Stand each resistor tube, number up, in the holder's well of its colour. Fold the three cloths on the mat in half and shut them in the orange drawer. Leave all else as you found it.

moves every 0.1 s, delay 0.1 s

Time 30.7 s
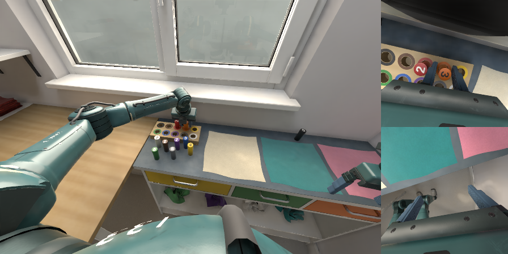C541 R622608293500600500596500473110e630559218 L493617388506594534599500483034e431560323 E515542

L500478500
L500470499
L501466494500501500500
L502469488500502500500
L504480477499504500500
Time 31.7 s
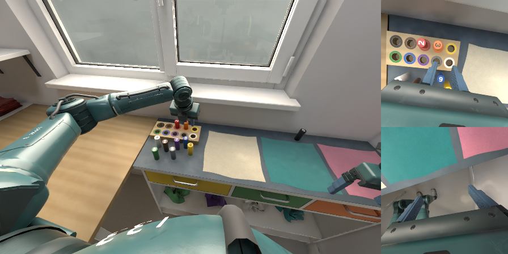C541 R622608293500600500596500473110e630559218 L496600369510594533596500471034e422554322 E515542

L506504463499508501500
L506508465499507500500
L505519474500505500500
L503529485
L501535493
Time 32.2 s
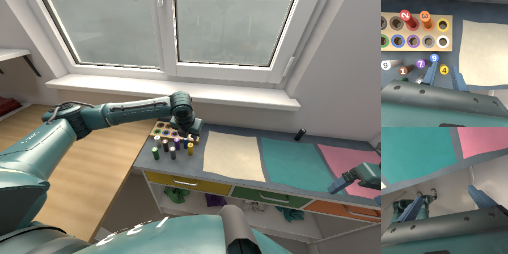C541 R622608293500600500596500473110e630559218 L499605352513594532592500461034e418557320 E515542

L500534498
L500526500e501509497
L500516500e501503499
L500507500
L500502500
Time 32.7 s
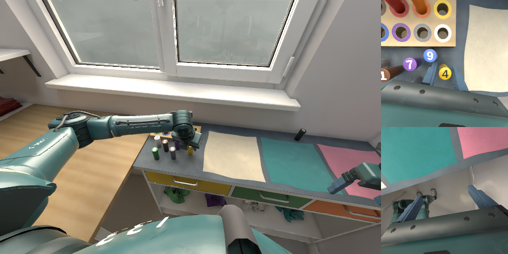C541 R622608293500600500596500473110e630559218 L499619351513594532592500461034e419563318 E515542

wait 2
L500500500500500500495
hold
L500500500500500500495
hold
L500500500500500500495
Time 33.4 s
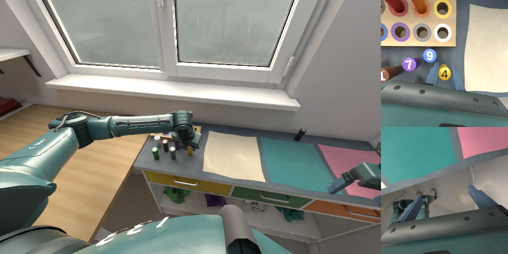C541 R622608293500600500596500473110e630559218 L499619351513594532592500461025e419563318 E515542

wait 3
L500500500500500500505
hold
hold
L500494500
L500487500
L500474500
L500463500
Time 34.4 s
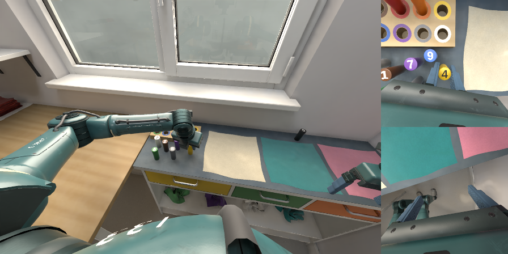C541 R622608293500600500596500473110e630559218 L499616351513594532592500461025e418562319 E515542

L500456501
L501457504
L503465515499497500500
L505475528499495500500
L506487539500493501500e518489508
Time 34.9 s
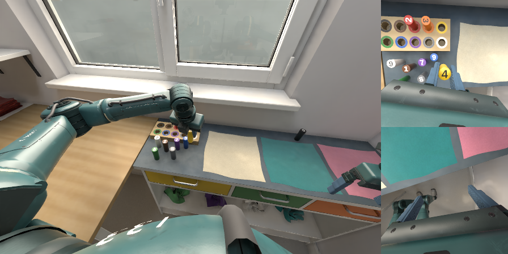C541 R622608293500600500596500473110e630559218 L500596354513594531593500462025e420554321 E515542

L507496544501492500500e522492508
L507500546501491500500e524494507
L507502545501491500500
L507508541501492500500
L506517535501493500500
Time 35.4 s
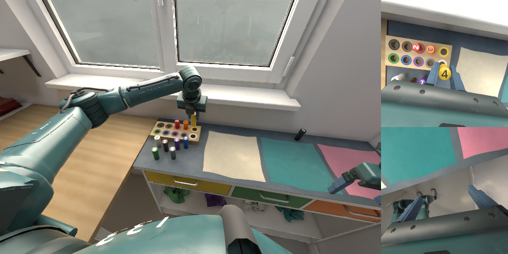C541 R622608293500600500596500473110e630559218 L503593375508594532597500476025e432550325 E515542

L503530522
L501537509
L500532502
L500520500
L500510500
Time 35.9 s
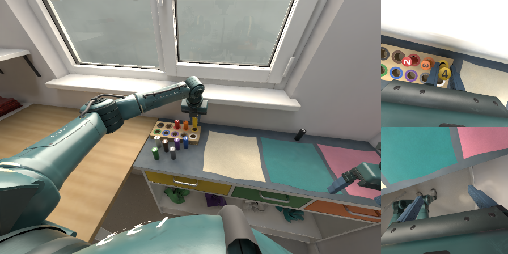C541 R622608293500600500596500473110e630559218 L504607385506594533598500482025e439556325 E515542

hold
hold
hold
L500501499
L500503499
L500506500
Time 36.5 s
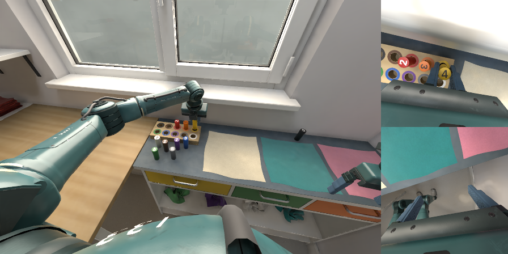C541 R622608293500600500596500473110e630559218 L504609385506594533598500482025e439557325 E515542

L500506500
L500506500
L500505500
L500506500
L500506500
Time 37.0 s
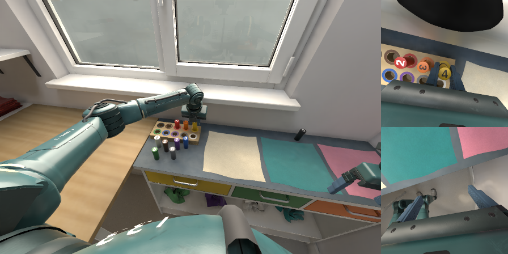C541 R622608293500600500596500473110e630559218 L504612385506594533598500482025e439559324 E515542

L500506500
L500505500
L500504500
L500504499
L501504499
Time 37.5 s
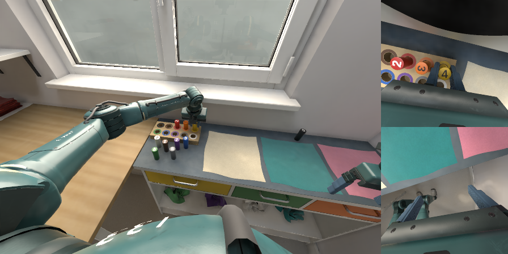C541 R622608293500600500596500473110e630559218 L504615385506594533598500482025e440560324 E515542

L500504499
L500504500
L500504500
L500503499
L500500500
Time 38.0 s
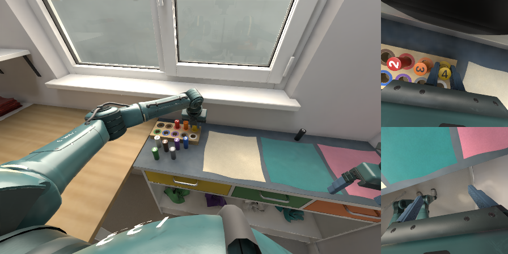C541 R622608293500600500596500473110e630559218 L504617385506594534598500482025e440561324 E515542

hold
hold
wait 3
L500500499500500500510
hold
hold
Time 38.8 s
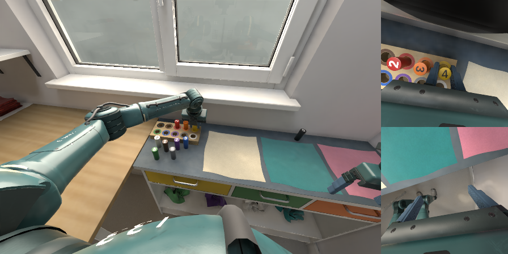C541 R622608293500600500596500473110e630559218 L504617385506594533598500482031e440561324 E515542

hold
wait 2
L500495501
L500489501
L500478500
L500469499
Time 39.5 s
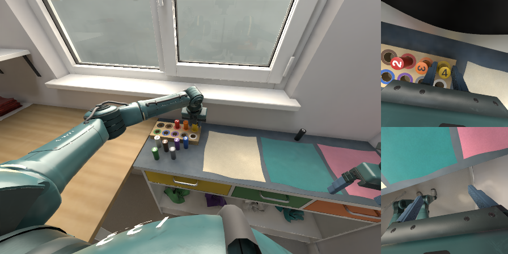C541 R622608293500600500596500473110e630559218 L504614385506594533598500482035e440560324 E515542

L496466496
L490468493
L481480486500501500500
L475492479500502500500
L471500475499502500500e463500492
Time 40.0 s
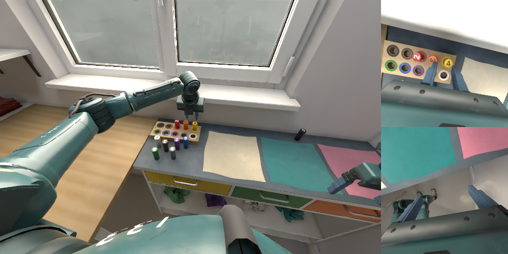C541 R622608293500600500596500473110e630559218 L499599381506594534598500481035e433554325 E515542

L471501475499502500500e463499490
L471502475499502500500
L471502475499502500500
L471501475500502500500
L471502475500502500500
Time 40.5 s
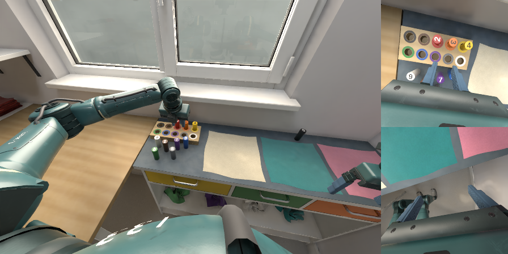C541 R622608293500600500596500473110e630559218 L484600368508594533597500477035e414555319 E515542

L471504475499502500500
L473508477499502500500
L481518484
L489529490
L495535495
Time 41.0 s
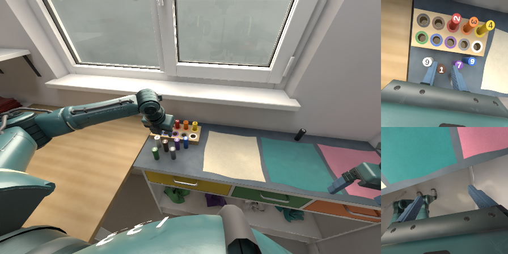C541 R622608293500600500596500473110e630559218 L471605357509594533597500474035e398555310 E515542

L498535498e499510496
L500526500500501500500e501506499
L501517500
L500508500
hold
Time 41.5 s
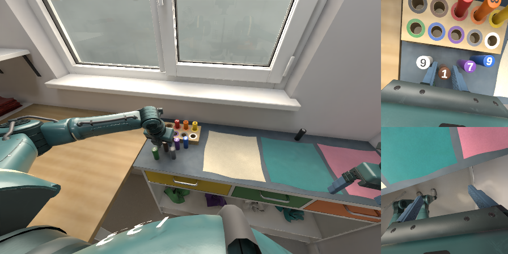C541 R622608293500600500596500473110e630559218 L470619356509594533596500473035e397559308 E515542

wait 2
L500499500500500500495
hold
L500500501500500500495
L500500501500500500495
L500500500
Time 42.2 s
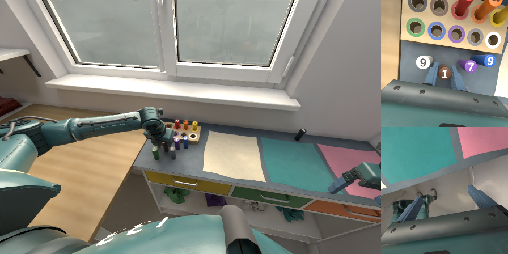C541 R622608293500600500596500473110e630559218 L470619356509594533596500474029e398560307 E515542

L500500499500500500495
L500500500
hold
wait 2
L500494500
L500486500
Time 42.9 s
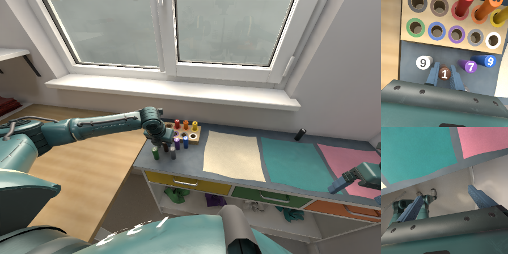C541 R622608293500600500596500473110e630559218 L470619356509594533596500474025e398560307 E515542

L500473500
L500463500
L500456501
L500457504
L500465516500499500500
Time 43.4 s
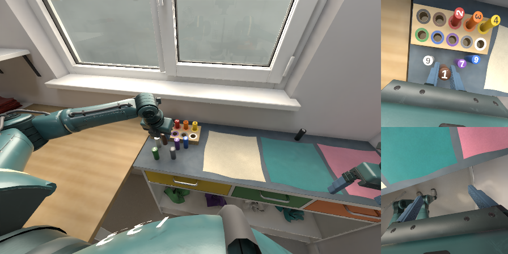C541 R622608293500600500596500473110e630559218 L470604356509594533596500474025e397555308 E515542

L500476529500497500500e511488511
L500488540500497500500
L500496545500497500500
L499501546500497500500
L499502546501497500500
